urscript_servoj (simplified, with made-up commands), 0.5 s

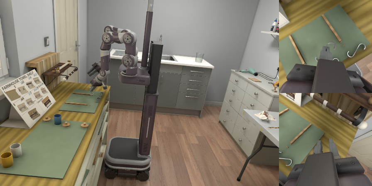R joints 16 24 47 112 -41 -53 -24, 453 -178 157, 68 35 -64, 63 -72 28, 26. L joints -15 6 78 99 -10 -38 -19, 376 79 99, 53 -25 -81, -64 -75 -18, 1. Torso joints 768. Base. Camera 35 1681 739, -4 -93 -37, -99 1 10
right: servoj([0.2730, 0.4235, 0.8235, 1.9513, -0.7158, -0.9202, -0.4257])
right: rq_move(185)
left: servoj([-0.2645, 0.0963, 1.3585, 1.7241, -0.1731, -0.6655, -0.3259])
left: rq_move(251)
set_torso([0.768])
set_base([0.000, 0.000, 0.0000])

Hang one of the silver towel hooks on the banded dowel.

right: servoj([0.2197, 0.4584, 0.7915, 2.0240, -0.8684, -0.8835, 0.0147])
left: servoj([-0.2872, 0.3314, 1.2711, 1.6327, -0.4994, -1.0551, 0.3598])
left: rq_move(255)
set_torso([0.772])
set_base([0.000, 0.000, -0.0004])
